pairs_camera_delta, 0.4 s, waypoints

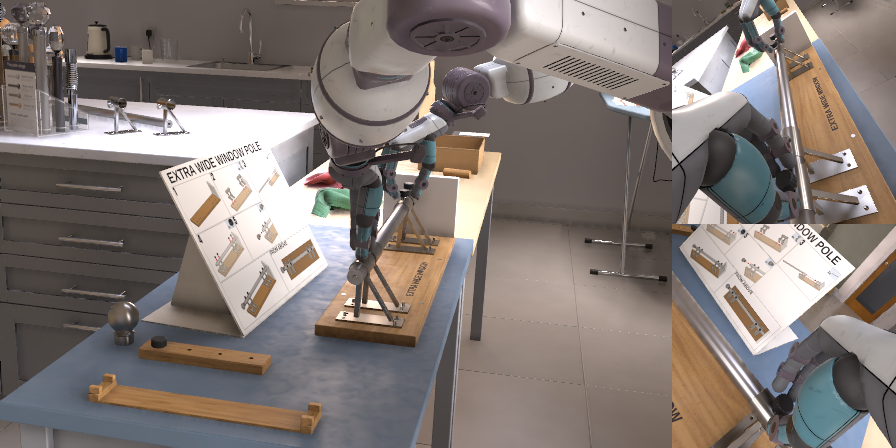R 148 -74 1818, -10 96 25, -97 -4 -23, 27, tips 22 34 153, 34 81 154, 9 81 155. L 43 33 1402, -3 95 32, -5 32 -95, 27, tips 21 -34 153, 34 -81 155, 9 -82 154. Base. Camera 533, 3 -97 -26

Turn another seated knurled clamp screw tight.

R: position x=+0 y=+0 z=+1 rotation rx=+0.6 ry=-25.1 rz=-6.9 grip=-1 thumb thumb_x=+0 thumb_y=+0 thumb_z=+0 index index_x=+0 index_y=+0 index_z=+0 | L: position x=+3 y=+0 z=+0 rotation rx=+0.6 ry=-16.1 rz=-4.3 grip=-1 thumb thumb_x=+0 thumb_y=+0 thumb_z=+0 middle middle_x=+0 middle_y=+0 middle_z=+0 | base forward=+0 left=+0 turn_left=+0.0
